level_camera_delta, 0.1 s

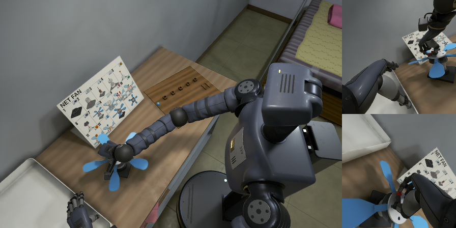R -247 963 403, 0 99 15, -90 -6 43, 3, tips 18 33 107, 19 57 108, 7 45 62, -10 43 56, -22 42 51. L -292 937 182, -10 82 56, 60 50 -62, 96, tips 15 12 123, 21 -106 124, 4 -106 125, -13 -107 122, -28 -104 102. Base. Camera 1088, 4 82 57, 100 -5 0

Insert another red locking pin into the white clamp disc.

R500502500500500500497t500501499i500498500m500500500r500500500l500500500 L500500500 B500500500
